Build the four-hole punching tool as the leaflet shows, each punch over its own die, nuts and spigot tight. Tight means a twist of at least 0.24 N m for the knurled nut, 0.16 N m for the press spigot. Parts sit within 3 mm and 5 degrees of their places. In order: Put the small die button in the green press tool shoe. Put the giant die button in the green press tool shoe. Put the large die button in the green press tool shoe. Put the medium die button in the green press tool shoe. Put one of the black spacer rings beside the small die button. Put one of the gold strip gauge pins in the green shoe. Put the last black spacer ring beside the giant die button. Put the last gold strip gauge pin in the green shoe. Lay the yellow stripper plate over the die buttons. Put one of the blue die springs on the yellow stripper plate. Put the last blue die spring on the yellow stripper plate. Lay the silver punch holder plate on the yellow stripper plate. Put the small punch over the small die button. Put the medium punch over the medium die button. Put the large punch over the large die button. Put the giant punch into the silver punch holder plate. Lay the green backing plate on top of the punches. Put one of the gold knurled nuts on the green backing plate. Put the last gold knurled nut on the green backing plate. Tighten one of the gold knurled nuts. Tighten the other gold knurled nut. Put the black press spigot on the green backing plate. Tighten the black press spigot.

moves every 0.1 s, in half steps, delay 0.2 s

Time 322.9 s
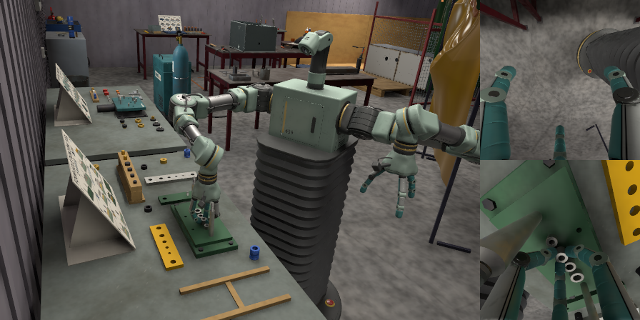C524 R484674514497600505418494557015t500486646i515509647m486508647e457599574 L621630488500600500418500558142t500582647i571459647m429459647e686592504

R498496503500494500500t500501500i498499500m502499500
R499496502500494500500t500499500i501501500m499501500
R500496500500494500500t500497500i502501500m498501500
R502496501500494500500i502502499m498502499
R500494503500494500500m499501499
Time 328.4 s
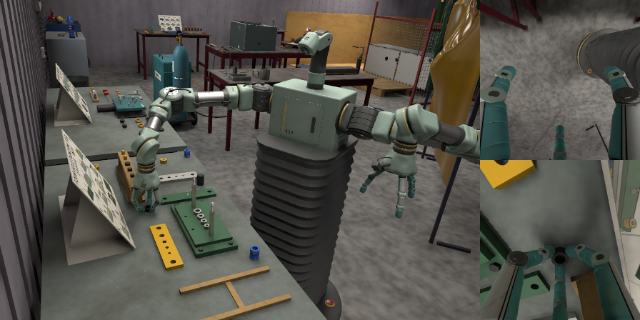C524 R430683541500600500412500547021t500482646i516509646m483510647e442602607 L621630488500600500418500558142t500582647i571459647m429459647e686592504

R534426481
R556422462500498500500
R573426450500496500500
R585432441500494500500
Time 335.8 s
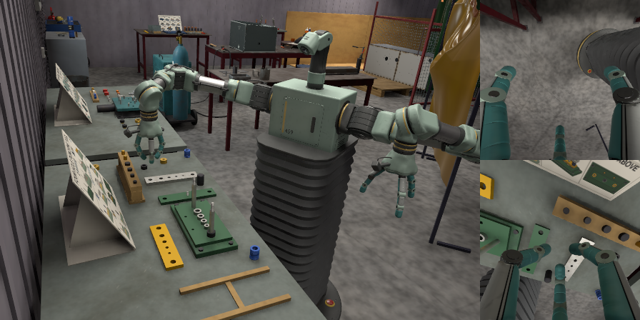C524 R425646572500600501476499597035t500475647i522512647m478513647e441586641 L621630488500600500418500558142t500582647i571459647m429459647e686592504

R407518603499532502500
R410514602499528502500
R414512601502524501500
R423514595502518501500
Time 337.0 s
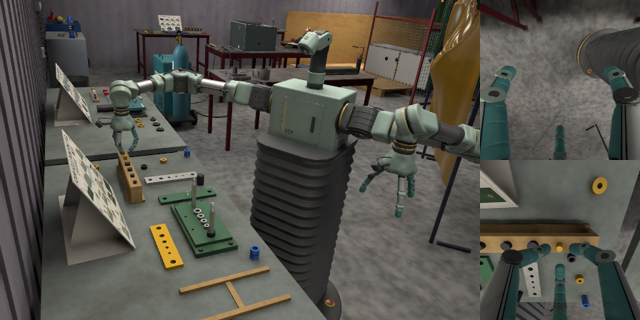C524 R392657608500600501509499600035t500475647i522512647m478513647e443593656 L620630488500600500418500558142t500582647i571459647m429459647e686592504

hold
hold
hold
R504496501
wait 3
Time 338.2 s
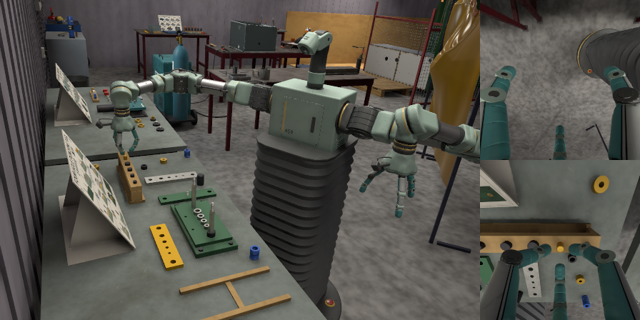C524 R392658608500600501509499600029t500478646i519511646m481511646e443594656 L620630488500600500418500558142t500582647i571459647m429459647e686592504

R504526501
Ri502501501
hold
R503498500
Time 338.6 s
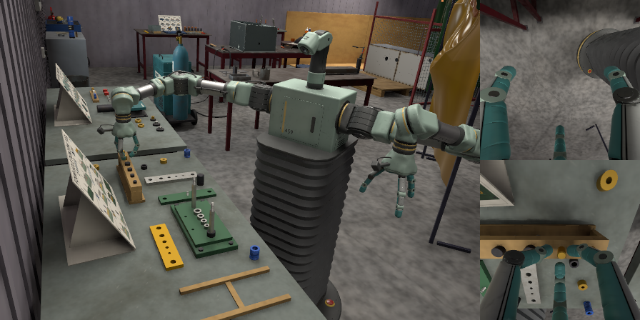C524 R393664608500600500509500600029t500477647i519511646m481511646e444596657 L620630488500600500418500558142t500582647i571459647m429459647e686592504

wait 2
Rt500506500i496498500m505497500
hold
Rt500506500i496498500
Rt500506500i496497500m505497500
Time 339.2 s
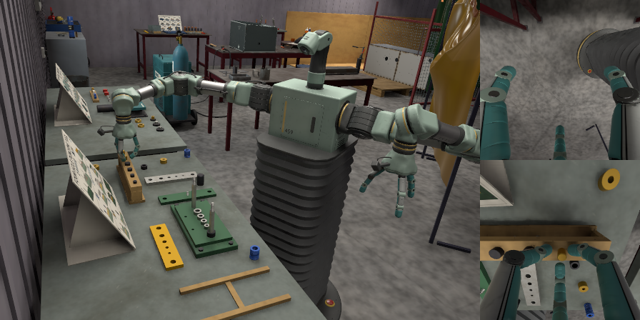C524 R393665608500600500509500600025t500480647i518511646m482510647e443596657 L620630488500600500418500558142t500582647i571459647m429459647e686592504

Rt500506500i496497500m505497500
Rt500506500i496497500m505497500
Rt500506500i501500500m505497500
Rt500502499i498499499m501499499
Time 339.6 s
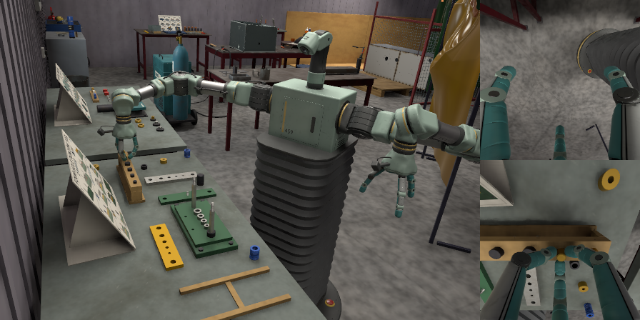C524 R393665608500600500509500600013t500487647i514508647m488507647e443596657 L620630488500600500418500558142t500582647i571459647m429459647e686592504

Rt500505497i493496497m506497497
Rt500507495i487493494m510495494
Ri488493494
hold
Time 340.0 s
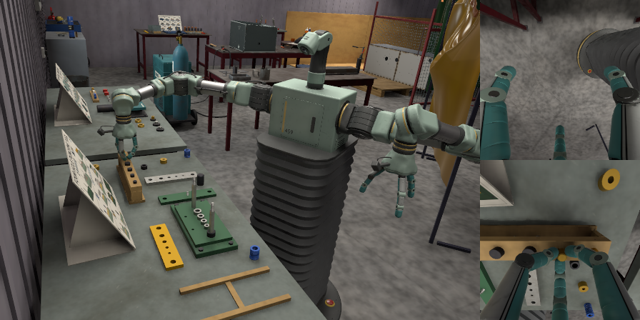C524 R393665608500600500509500600011t500489647i514509647m489506647e443596657 L620630488500600500418500558142t500582647i571459647m429459647e686592504

R502496501m509496495
hold
hold
R502482501
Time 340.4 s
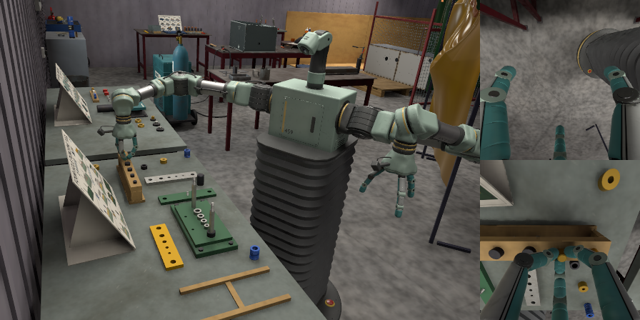C524 R393665608500600500509500600010t500489646i514508647m490505647e443596656 L620630488500600500418500558142t500582647i571459647m429459647e686592504

R502466497
R514446485
R528436466500502500500
R551450439500504500500
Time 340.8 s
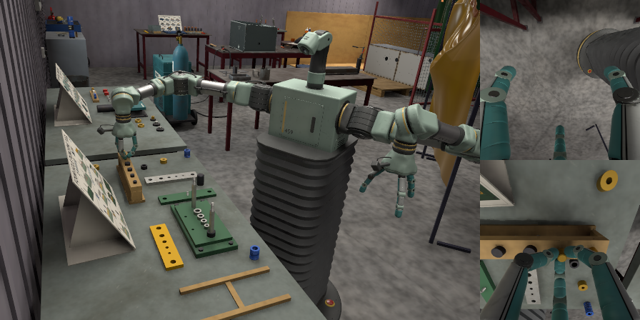C524 R393661607500600500509500600010t500489646i514508647m490505646e444595657 L620630488500600500418500558142t500582647i571459647m429459647e686592504

R570472417500508500500
R581494406500510500500t500506497i489493494m509497495e489490459
R582504401500512500500e487492450
R584506403500514500500e488492446
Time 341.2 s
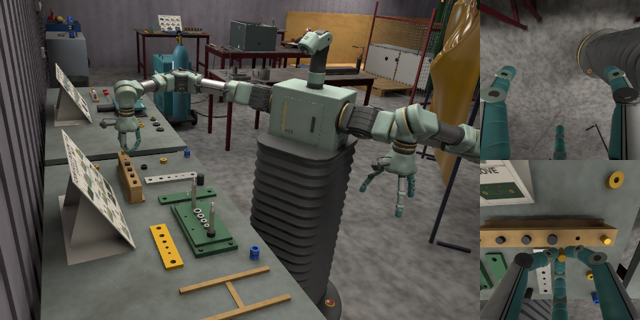C524 R402654596500600500512500599010t500489646i514508647m490505646e443592653 L621630488500600500418500558142t500582647i571459647m429459647e686592504

R585506401498516499500e487496435
R585506401498518499500e487500428
R582508401498518499500m510498495e489500422
R582514401498520499500
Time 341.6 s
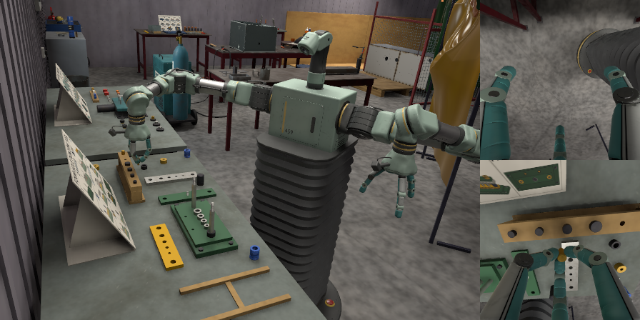C524 R417656578500600500521500598010t500489646i514508647m490505646e440591643 L620630488500600500418500558142t500582647i571459647m429459647e686592504

R583518400498520499500
R585514401500520500500
R584508403500520500500
R582508404500520500500
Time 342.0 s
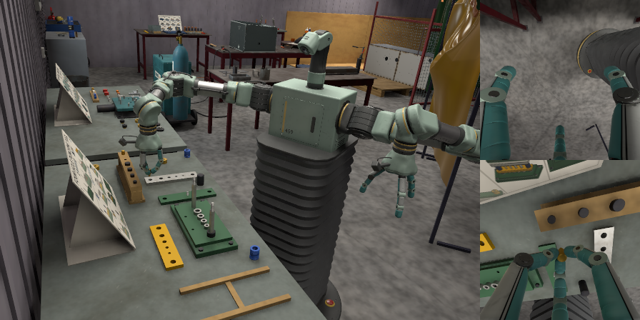C524 R431659560500600500533500595010t500489646i514508647m490506646e439592628 L621630488500600500418500558142t500582647i571459647m429459647e686592504

R581510403498520499500
R580514400498520499500
R582516399498518499500
R584514398500516500500
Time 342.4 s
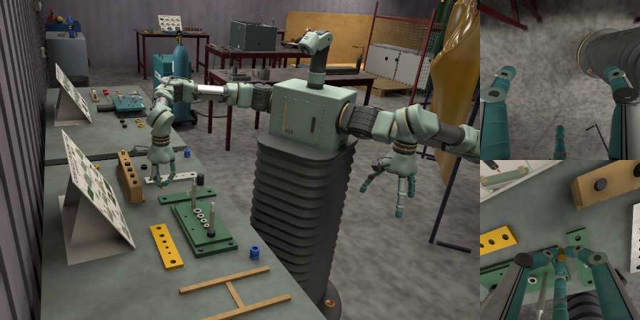C524 R446661542500600500544500590010t500489646i514508647m490506646e441594610 L621630488500600500418500558142t500582647i571459647m429459647e686592504

R586512399500516500500
R583510400497514500500t500506498i488493493m509498496
R581516403497512500500
R576520409497508500500
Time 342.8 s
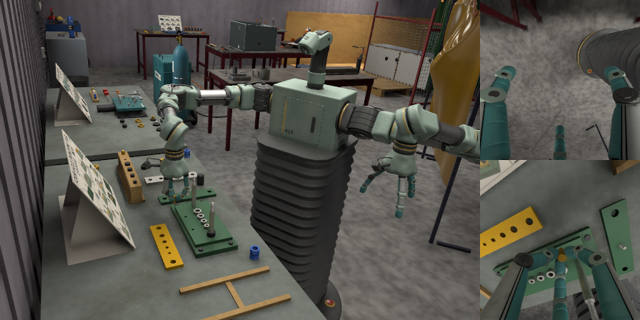C524 R460664523500600501553499585010t500489646i514508647m490506646e448597590 L621630488500600500418500558142t500582647i571459647m429459647e686592504

R567522421500506500500
R547526448
R525526474
R508520493
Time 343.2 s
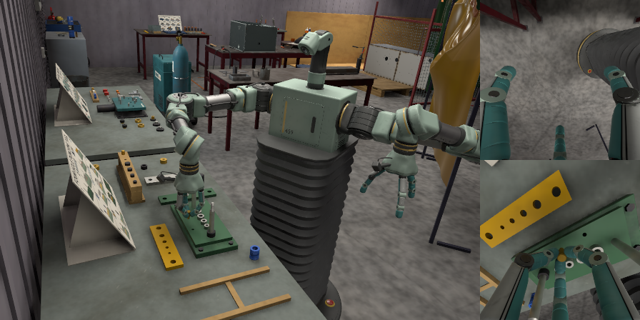C524 R474668507500600501558499582010t500489647i514508647m490506646e457600574 L621630488500600500418500558142t500582647i571459647m429459647e686592504

hold
hold
hold
R500496503
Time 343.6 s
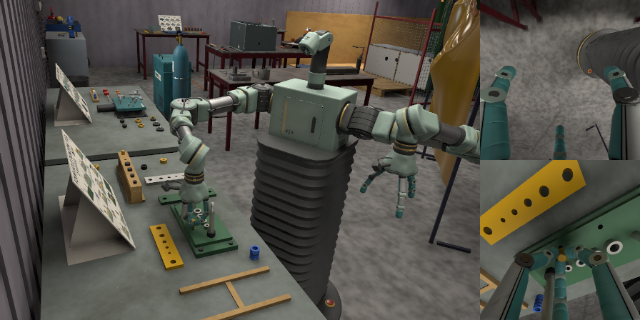C524 R475671505500600501558499582010t500489647i514508647m490506646e458602573 L621630488500600500418500558142t500582647i571459647m429459647e686592504

hold
hold
hold
hold
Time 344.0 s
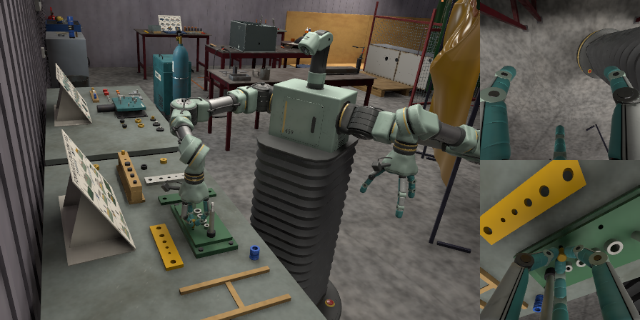C524 R475671505500600500558500582010t500489647i514508647m490506646e458602573 L621630488500600500418500558142t500582647i571459647m429459647e686592504

hold
R496498505
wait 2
Rt501506497m508498496
hold
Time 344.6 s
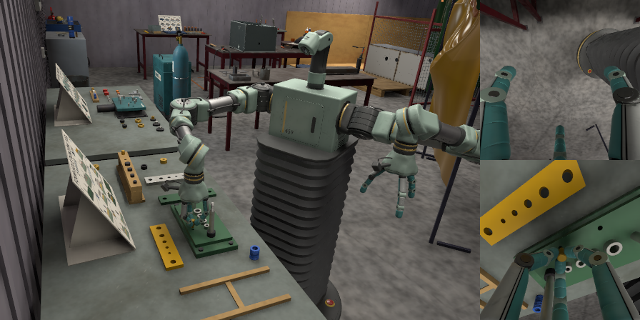C524 R475671505500600500558500582010t500489647i514508647m490506646e458602573 L621630488500600500418500558142t500582647i571459647m429459647e686592504

hold
R500498503499500502500
R503500500501500506500
hold
R503502500
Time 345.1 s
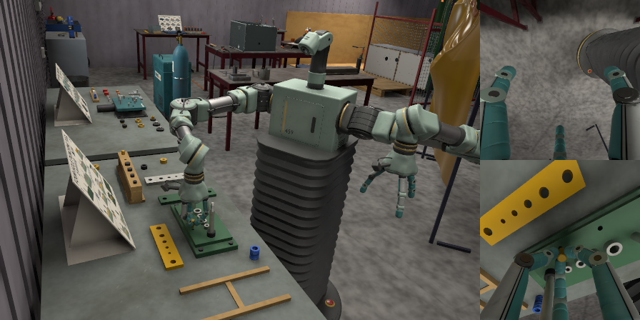C524 R475671505499600500558500582010t500489647i514508647m490506646e458602573 L621630488500600500418500558142t500582647i571459647m429459647e686592504

R500504503
hold
R499502504
R499502504
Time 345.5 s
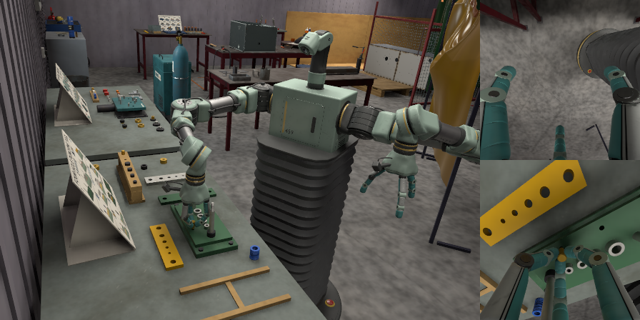C524 R475672504498600501558501582010t500489647i514508647m490506646e459602572 L621630488500600500418500558142t500582647i571459647m429459647e686592504

R499504504
R499506504
R499508504
R499508504
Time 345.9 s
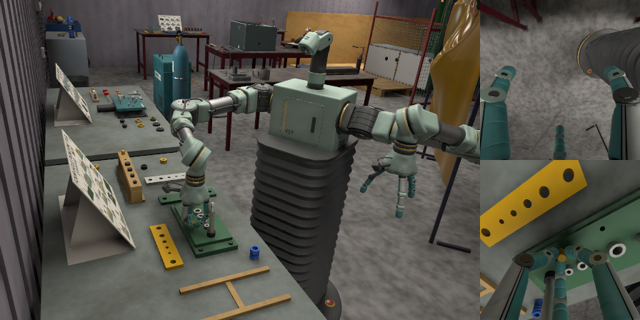C524 R475673505498600501558501582010t500489647i514508647m490506646e459603572 L621630488500600500418500558142t500582647i571459647m429459647e686592504

Ri487492493m508499497
R499502504
Rt501506497i486491492m510498496
Rt501507496i485490491m511498495
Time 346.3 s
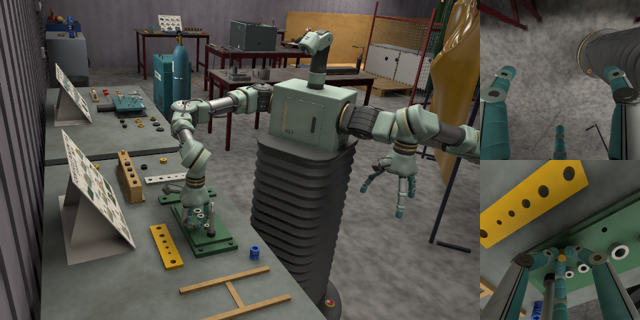C524 R475674505498600501558501582010t500489647i514508647m490506646e459604572 L621630488500600500418500558142t500582647i571459647m429459647e686592504

Rt501509496i484490491m513497494
Rt501509496i485491491
Rt500504498i492495496m506498497
R500496503500496500500t500499500i500499500m499500500
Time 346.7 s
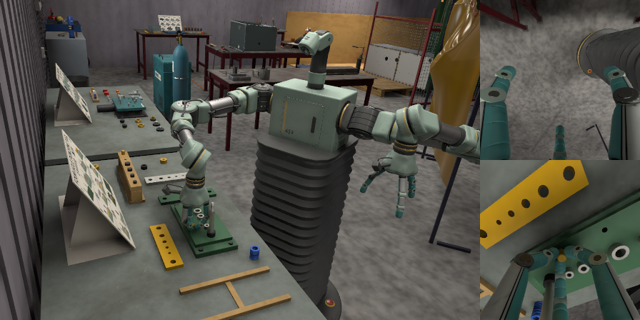C524 R475675505498600501558501582009t500490647i514508647m490506646e459604572 L621630488500600500418500558142t500582647i571459647m429459647e686592504

Rt500498500i501501500m499501500
R500494503500494500500t500497500i502501500m498502500
R499496504500494500500t500497500i503502500m497503500
R500496503500492500500t500494500i504502500m495503500
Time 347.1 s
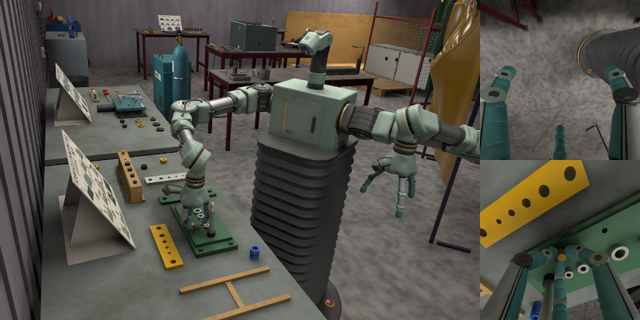C524 R475675505498600501556500583014t500487647i515509647m488507647e459604572 L621630488500600500418500558142t500582647i571459647m429459647e686592504

R500488503i502501500m496502500
R500474503i499499500
R499448504
R499418504
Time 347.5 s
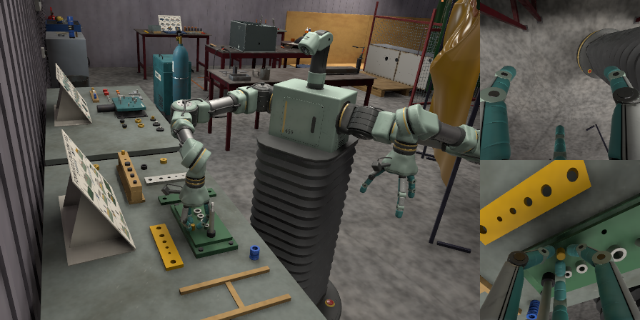C524 R475673505498600501553500585023t500481647i518510647m484509647e459602572 L621630488500600500418500558142t500582647i571459647m429459647e686592504

R499392504
R497376508
R486392529
R467426563500498500500
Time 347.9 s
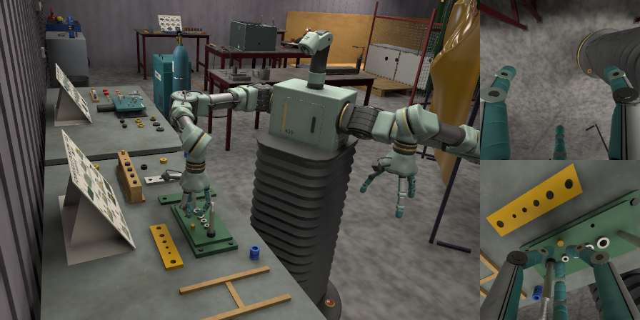C524 R475656505498600501553501585022t500481647i516509647m484510647e458592573 L621630488500600500418500558142t500582647i571459647m429459647e686592504

R450466593500496500500
R440492610
R436508615501496498500
R436516617501494498500
